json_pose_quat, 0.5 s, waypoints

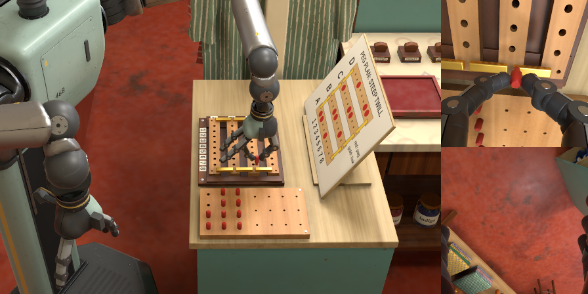R 421 -382 282, 0 0 -100, 0 100 0, 126, tips 0 -75 145, 23 74 147, 0 74 147, -23 74 147. L 523 241 62, -3 -1 -100, 89 46 -4, 9, tips 0 15 145, 23 -93 136, 0 -11 147, -23 -94 136. Base. Camera 1007 -999 1300, -32 67 -67, 90 44 1
{"right": {"position": [0.421, -0.382, 0.282], "rotation": [0.002, 0.000, -1.000, -0.001], "gripper": 0.126, "thumb": [0.000, -0.075, 0.145], "index": [0.023, 0.074, 0.147], "middle": [0.000, 0.074, 0.147], "ring": [-0.023, 0.074, 0.147]}, "left": {"position": [0.523, 0.241, 0.062], "rotation": [0.011, -0.518, -0.855, 0.014], "gripper": 0.009, "thumb": [0.000, 0.015, 0.145], "index": [0.023, -0.093, 0.136], "middle": [0.000, -0.011, 0.147], "ring": [-0.023, -0.094, 0.136]}, "base": [0.000, 0.000, 0.000]}

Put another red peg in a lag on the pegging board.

{"left": {"position": [0.546, 0.300, 0.052], "rotation": [0.011, -0.518, -0.855, 0.013], "gripper": 0.000, "thumb": [0.000, 0.013, 0.144], "middle": [0.000, -0.007, 0.145], "ring": [-0.023, -0.098, 0.133]}}
